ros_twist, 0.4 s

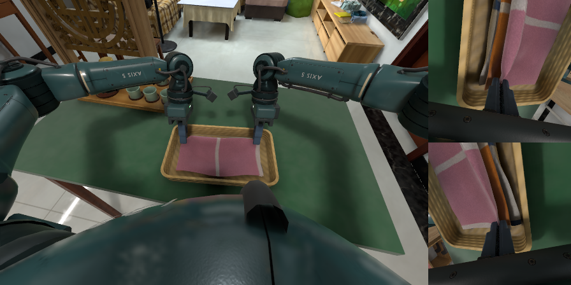R 460 -41 38, -35 -5 -94, 93 12 -35, 3. L 418 179 38, -35 -5 -94, -93 -12 35, 3. Base. Head 12 52. Camera 103 16 456, 60 13 -79, 21 -98 0

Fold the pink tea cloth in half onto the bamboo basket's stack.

right_twist: {linear: {x: 0.002, y: 0.001, z: -0.001}, angular: {x: 0.00, y: 0.00, z: 0.00}}
right_gripper: {position: 0.005}
left_twist: {linear: {x: 0.001, y: 0.001, z: -0.002}, angular: {x: 0.00, y: 0.00, z: 0.00}}
left_gripper: {position: 0.005}
cmd_vel: {linear: {x: 0.000, y: 0.000}, angular: {z: 0.000}}
head: {pan: 0.00, tilt: 0.00}
